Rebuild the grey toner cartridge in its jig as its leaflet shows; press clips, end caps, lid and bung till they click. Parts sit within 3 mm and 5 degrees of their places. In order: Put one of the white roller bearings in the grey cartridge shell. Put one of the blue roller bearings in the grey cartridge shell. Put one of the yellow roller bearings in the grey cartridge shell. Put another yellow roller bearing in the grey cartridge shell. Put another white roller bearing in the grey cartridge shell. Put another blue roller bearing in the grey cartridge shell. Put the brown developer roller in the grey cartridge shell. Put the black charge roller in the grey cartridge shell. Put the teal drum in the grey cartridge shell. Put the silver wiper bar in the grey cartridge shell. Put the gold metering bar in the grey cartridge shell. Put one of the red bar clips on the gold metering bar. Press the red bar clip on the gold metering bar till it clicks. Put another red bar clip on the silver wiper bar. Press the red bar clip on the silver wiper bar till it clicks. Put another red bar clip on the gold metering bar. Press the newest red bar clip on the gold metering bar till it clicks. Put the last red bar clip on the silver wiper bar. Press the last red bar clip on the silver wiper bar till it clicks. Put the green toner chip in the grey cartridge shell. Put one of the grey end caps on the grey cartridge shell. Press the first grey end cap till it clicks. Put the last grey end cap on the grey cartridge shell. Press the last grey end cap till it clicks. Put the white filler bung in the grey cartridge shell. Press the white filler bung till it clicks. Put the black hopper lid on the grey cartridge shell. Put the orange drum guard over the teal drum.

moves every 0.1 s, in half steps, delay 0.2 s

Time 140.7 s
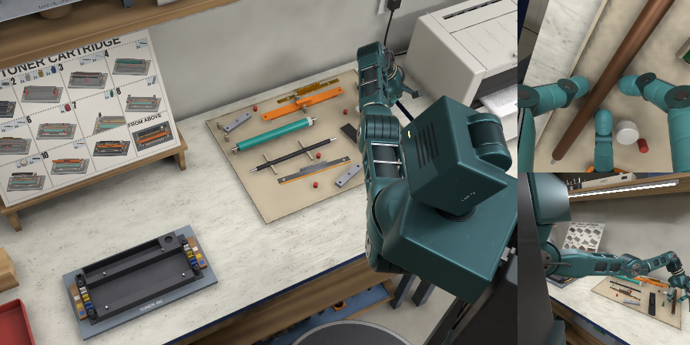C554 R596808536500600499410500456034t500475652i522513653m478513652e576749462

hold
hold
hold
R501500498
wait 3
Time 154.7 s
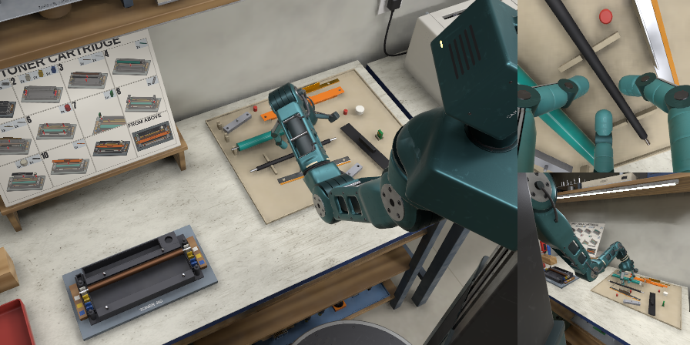C554 R534801497500600500445500417034t500475652i522513652m478513652e551756423

R497528500t500501500i499500500m501499500
R500528500
R500522500
R500516500
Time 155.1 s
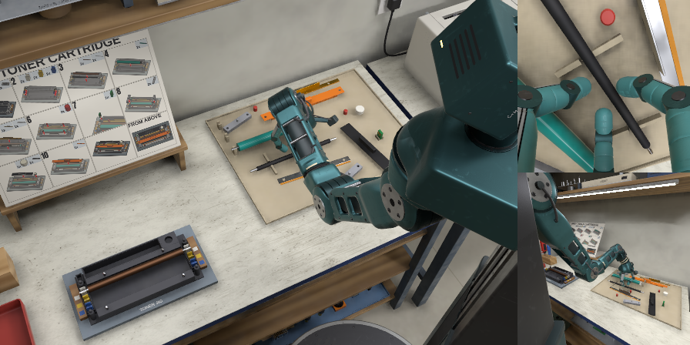C554 R533805497500600500445500416029t500477652i520511652m480512652e551756423

Rt500499500
hold
hold
hold
Rt500502500i499499500m501499500
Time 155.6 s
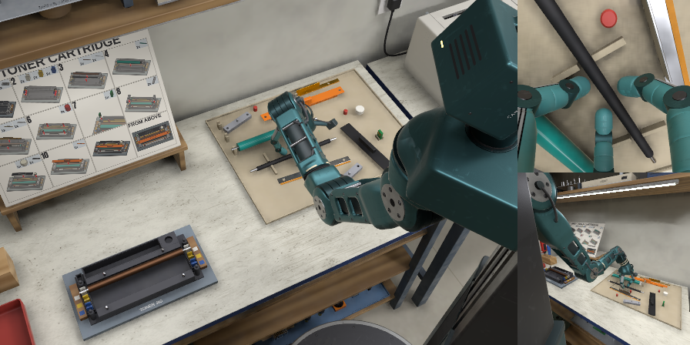C554 R533808497500600500445500416031t500476652i521512652m479512652e551756423

Rt500508500i494496500m506496500
Rt500511500i490494500m509495500
Rt500508500i493496500m507496500
Rt500511495i485492492m515491492
R500504500t500521487i473484480m526485480
Rt500528480i464479468m533481470
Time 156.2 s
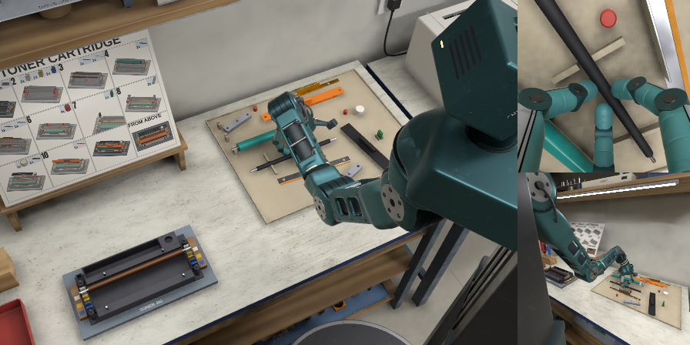C554 R533808497500600500445500416016t500484653i515508653m486508652e551756423

Rt500522484i465480469m530483473
Rt500521485i463479468m530483473
R501500498t500520486i463479469
R501490498e501490498
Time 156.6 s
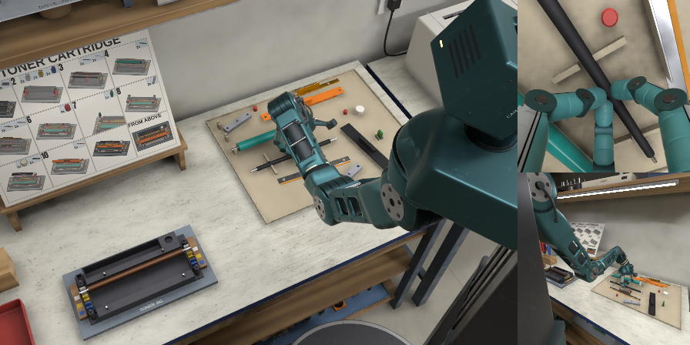C554 R533808497500600500445500416004t500494647i514508651m493504649e551756423

R501474498e500474497
R501456498e501462498
R501448498e500458500
R500448500e500458500
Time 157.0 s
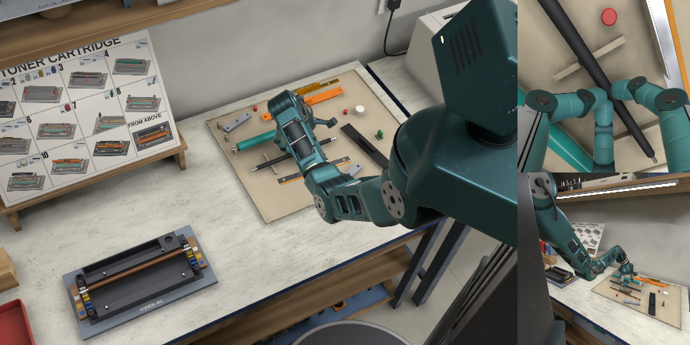C554 R533806497500600500445500416003t500494647i514508651m493504649e551754423

R499458502e500460500
R499474502e501462498
hold
hold
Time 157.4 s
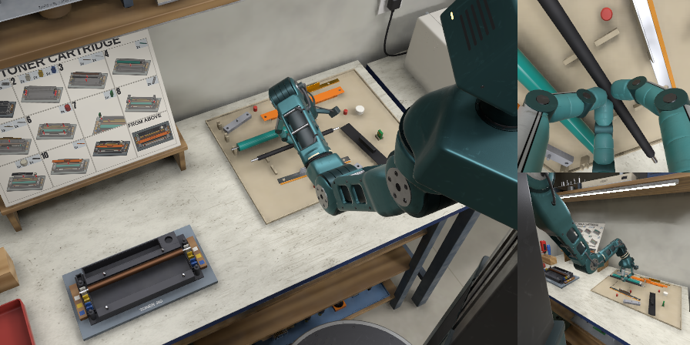C554 R533796497500600500445500416003t500494647i514508651m493504649e551745423

hold
R500498500
hold
R505494496501504498500
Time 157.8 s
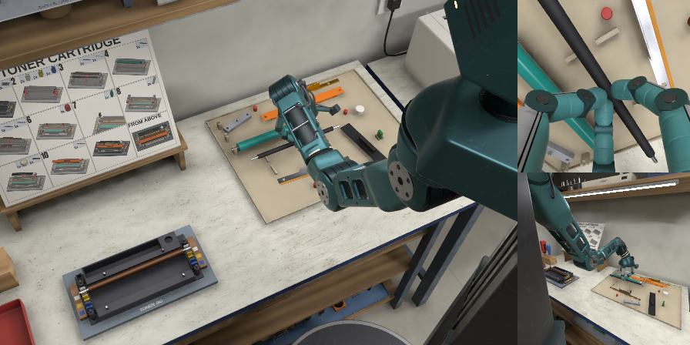C554 R533794497500600500445500416003t500494647i514508651m493504649e551742422

R515482493501514498500
R526472477500528500500
R540468455500544500500
R547472432500554500500
R548478414500558500500
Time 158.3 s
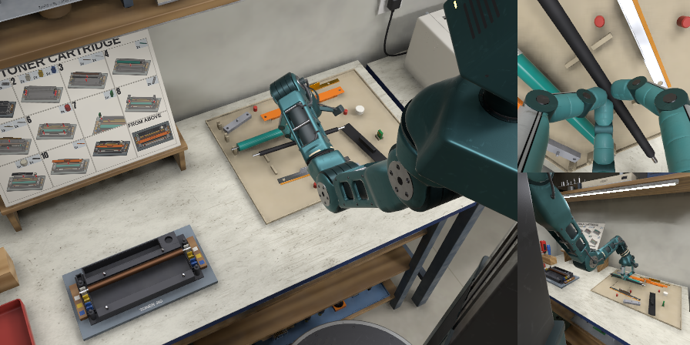C554 R536791495500600500437501423003t500494647i514508651m493504649e552743421

R543486410504556501500
R536492423515552503500
R526492440527546507500
R514490453538538513500
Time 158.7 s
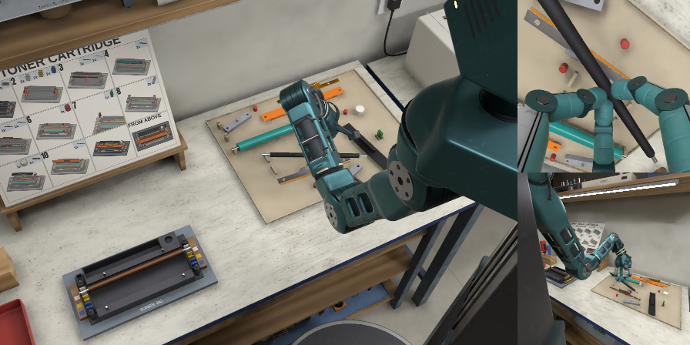C554 R546786478500600503411501454003t500494647i514508651m493504649e556749411

R495490462541534518500
R472490467540530527500
R451490472533526536500
R433494473524524545500
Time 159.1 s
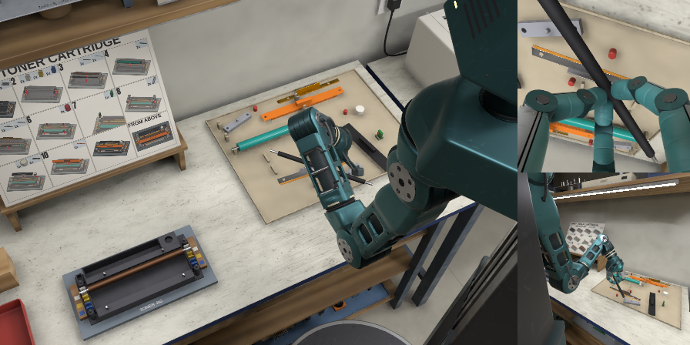C554 R548784468496596529401501483003t500494647i514508651m493504649e562754395

R423496474517524552500
R417496475508524553500
R417496472500524554500
R420496467493526554500
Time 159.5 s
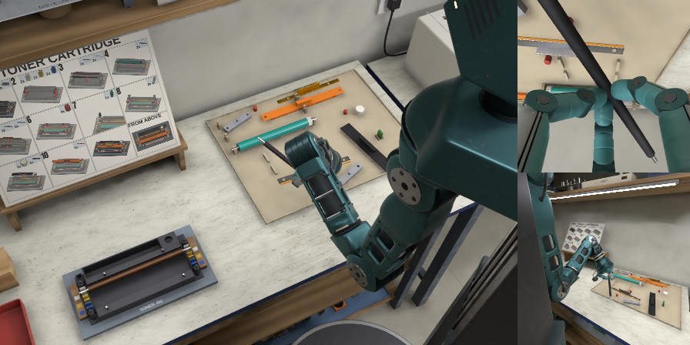C554 R534782463476583551404473500003t500494647i514508651m493504649e567756385

R425496463487526552500
R428496460481526550500
R433498456475528548500
R438498453470528545500
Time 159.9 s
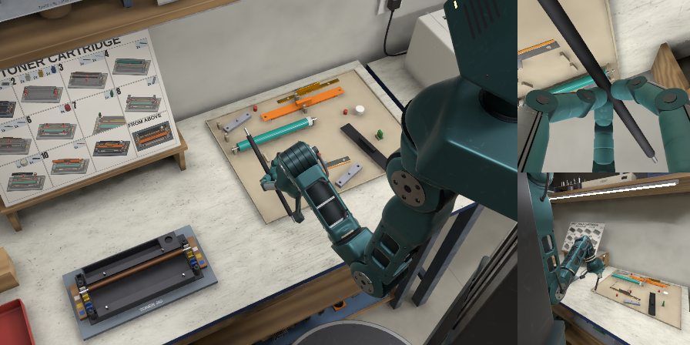C554 R517781457457571556423439518003t500494647i514508651m493504649e568756383

R443498446466528540500
R448500442461528536500
R451500438458528531500
R457500434454528526500
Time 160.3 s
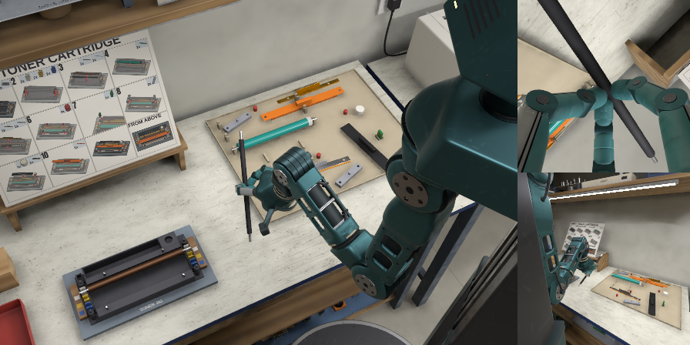C554 R503781447447565554453424545003t500494647i514508651m493504649e569756382

R460502429450526521500
R465502423447524516500
R469502416447524508500
R473500411444524502500
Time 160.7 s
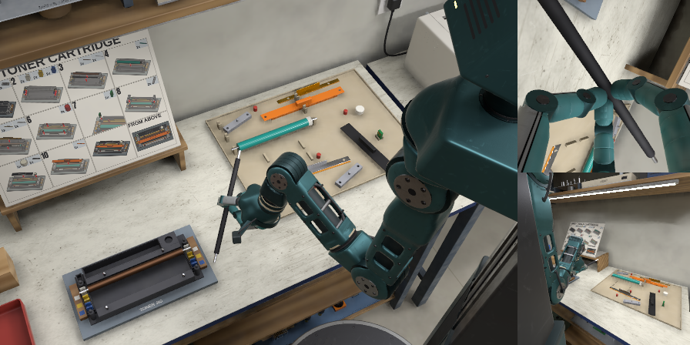C554 R493781433444570544480437575003t500494647i514508651m493504649e568756382

R474500410445522494500
R477500409446520486500
R475502412450520476500
R468502422457522467500
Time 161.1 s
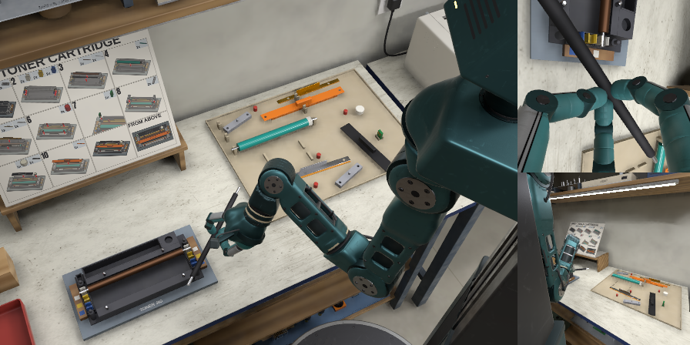C554 R487782413449583524497471596003t500494647i514508651m493504649e566756383

R453504439468524459500
R435502463480526453500
R421496482488528455500
R410488494495532462500
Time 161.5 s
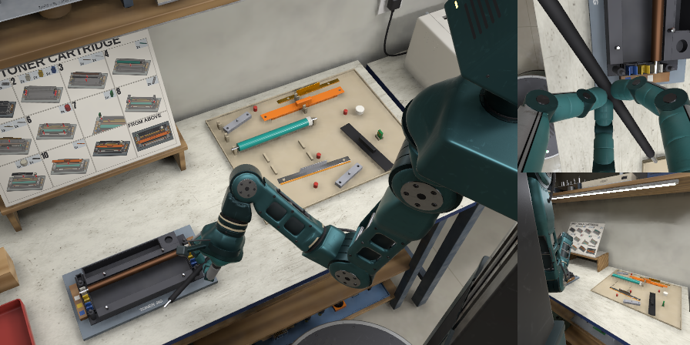C554 R480783396472596503512500599003t500494647i514508651m493504649e554754387

R402484498499536474500
R394484497500538490500
R400490494500536500500
R427502494502528504500
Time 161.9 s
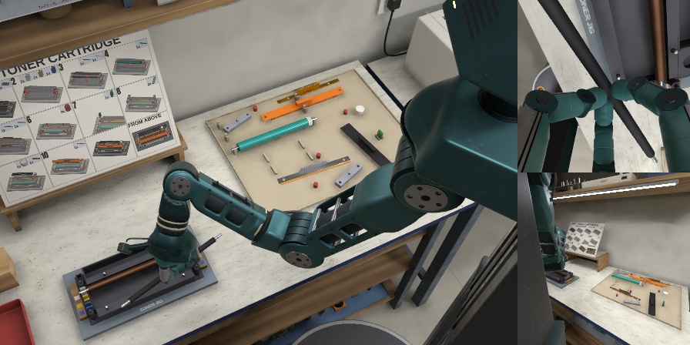C554 R463782394501600500535500594003t500494647i514508651m493504649e529744392

R458508497502520504500
R481506499
hold
hold
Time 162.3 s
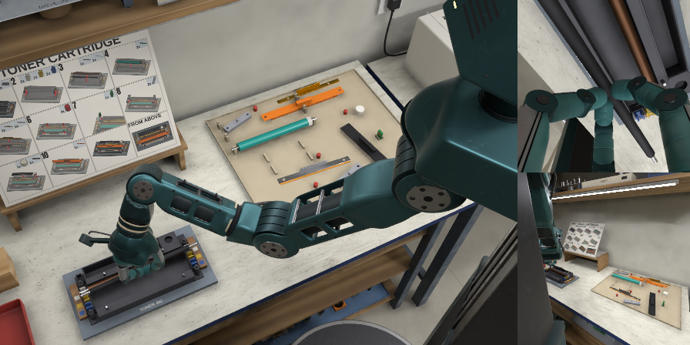C554 R447782393502600500554499584003t500494647i514508651m493504649e518737393

hold
hold
hold
R502508501e502510501
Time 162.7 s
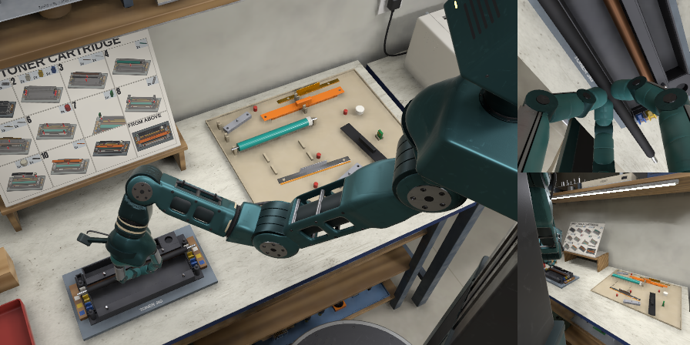C554 R446782393501600501555499584003t500494647i514508651m493504649e518737393

R502524501e502526501
R500540500e502540501
R500548500e500544500
R500550500e503544500
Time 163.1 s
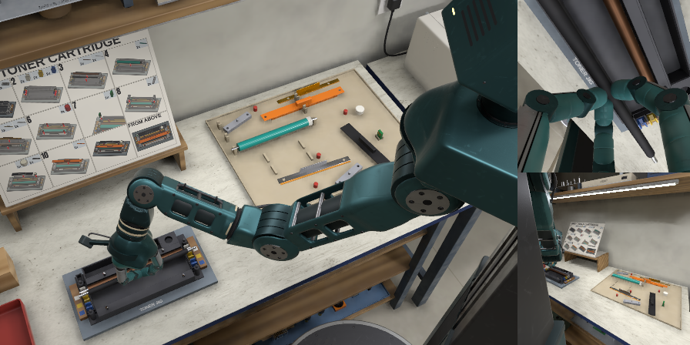C554 R446785394501600501555499584003t500494647i514508651m493504649e518739393

R500542500e500542500
R500526500e499536502
hold
hold
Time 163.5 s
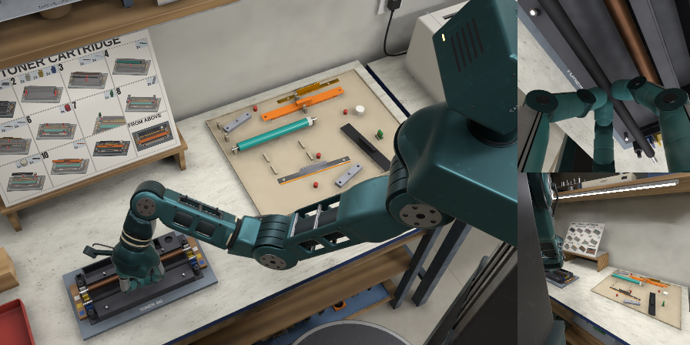C554 R446796394501600501555499584003t500494647i514508651m493504649e518749393

hold
hold
hold
R500506500
R497510500
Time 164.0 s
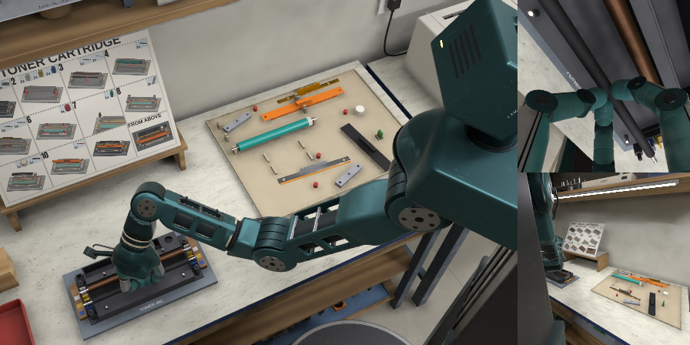C554 R446796394500600501555499584003t500494647i514508651m493504649e518751393

R497512500
R498512499
R500512500
R502510501
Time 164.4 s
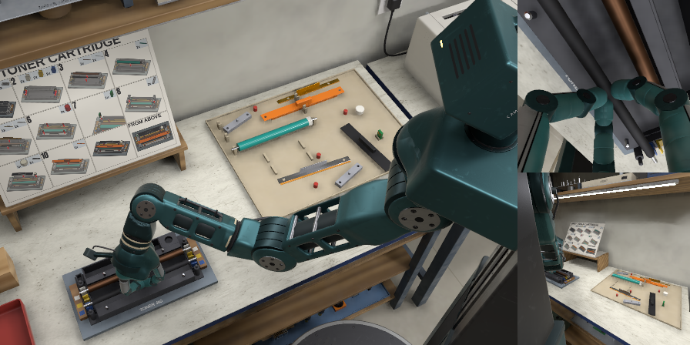C554 R446797394501600501555499584003t500494647i514508651m493504649e518751393

hold
hold
hold
hold
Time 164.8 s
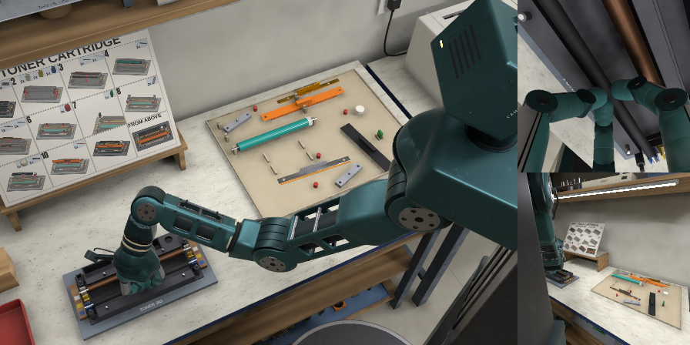C554 R446800394501600501555499584003t500494647i514508651m493504649e518751393

Rt500490499i495497495m496502498
Rt500489497i508505499m492505499
Rt500489497i508505498
Rt500485500i508505498m492505499
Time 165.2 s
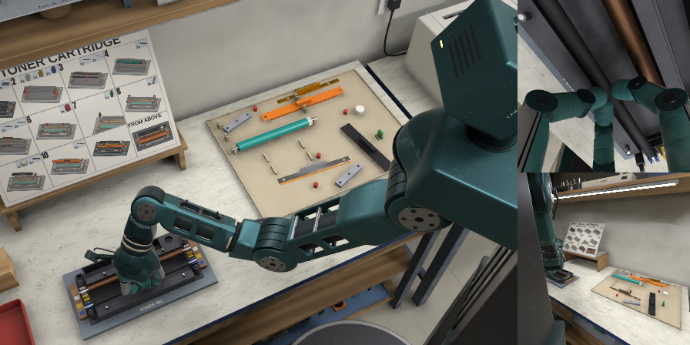C554 R446800394501600501555499584004t500493647i515509651m493504649e518751393

Rt500486505i511506501m488507502
Rt500489507i507504503m486508504
Ri503502503m490506504
Rt500498503m495503503
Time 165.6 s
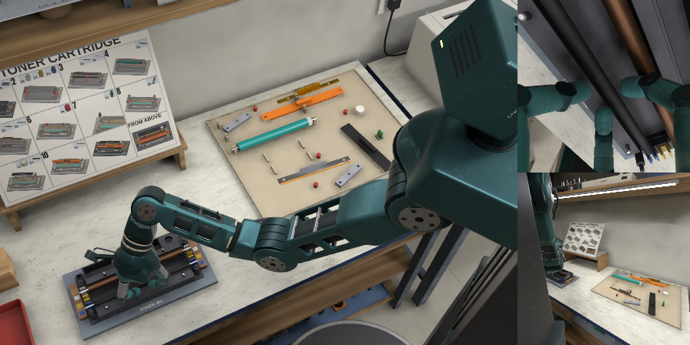C554 R446800394501600501555499584031t500475646i524514649m483510648e518751393

R500502500i499499502
Rt500499501
Ri499500500
Rt500498501
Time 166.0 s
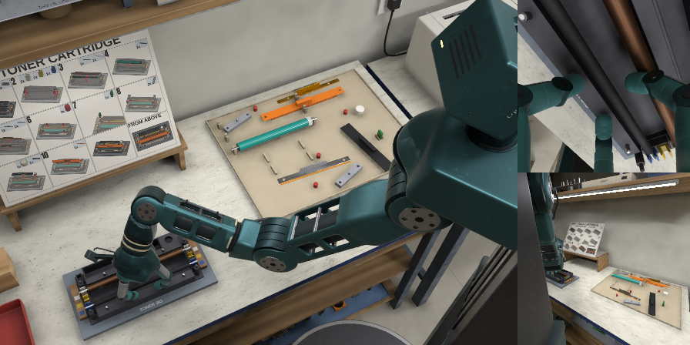C554 R446799394500600501555499584045t500470652i527516652m473516652e518751393

R500500500m500500501
R500492500t500497501
R503478502
R516462519500504500500t500499500
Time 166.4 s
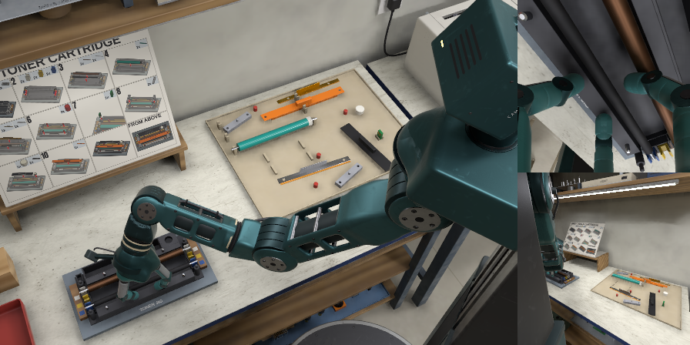C554 R446799394500600501555499584045t500470652i526515652m473516652e518751393

R532454541500510500500t500501500
R558468567498518499500
R578488584498522499500
R587500591501526498500
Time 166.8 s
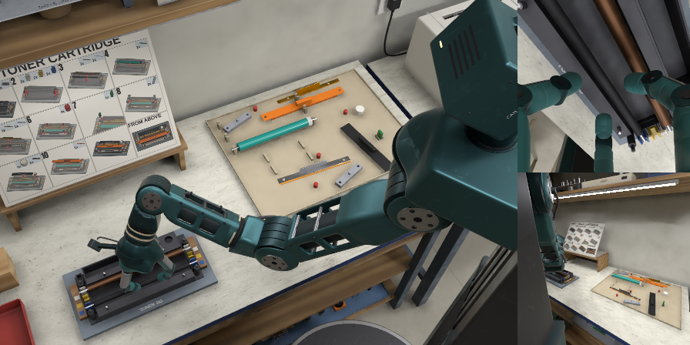C554 R449792398500600501557499582046t500468653i527515652m473516653e520752394

R589500592501528498500
R587500591501528498500
R584502593500528500500
R580502595498528499500
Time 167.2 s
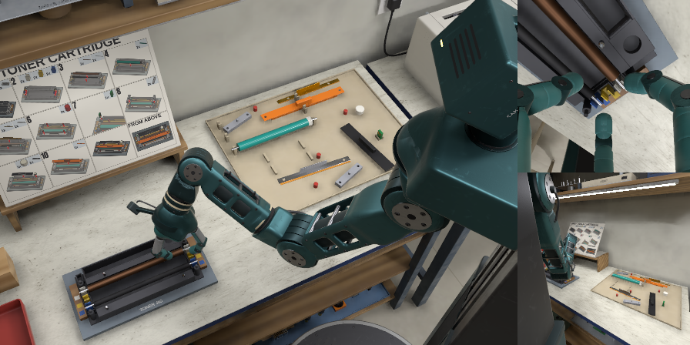C554 R467791416500600500572500570045t500469653i527515652m473516653e533759400

R576502600500528497500
R570500605501530498500
R566500607501530498500
R559500609501528498500
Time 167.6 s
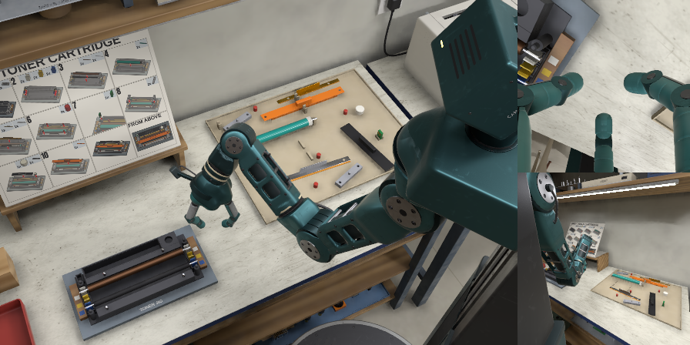C554 R485791436500600499584500553045t500469653i527515652m473516653e543762405

R554500613501528498500
R549502617503528500500
R546500617503526500500
R541500617502526501500
